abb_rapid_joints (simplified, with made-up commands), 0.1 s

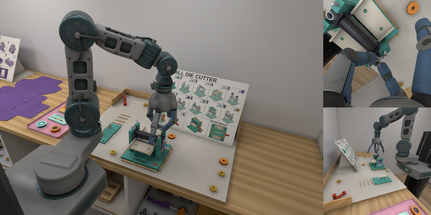R joints -11 61 -3 123 2 60 35, 399 -191 178, -2 0 -100, 6 -100 0, 10, tips 0 -15 157, 98 0 156, 0 14 157, -99 0 155. Torso joints 579. Base. Camera -269 -471 711, 78 33 -52, 42 -91 5
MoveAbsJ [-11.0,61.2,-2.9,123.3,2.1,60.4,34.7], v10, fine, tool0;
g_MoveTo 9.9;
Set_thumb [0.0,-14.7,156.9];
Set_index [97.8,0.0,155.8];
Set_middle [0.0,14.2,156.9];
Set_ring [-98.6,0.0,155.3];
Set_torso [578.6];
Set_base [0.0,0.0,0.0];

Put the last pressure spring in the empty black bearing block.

MoveAbsJ [-10.6,61.8,-1.4,125.7,2.6,56.5,34.1], v150, fine, tool0;
g_MoveTo 0.0;
Set_thumb [0.0,-9.1,154.2];
Set_index [97.7,0.0,155.9];
Set_middle [0.0,5.8,152.7];
Set_ring [-98.2,0.0,155.5];
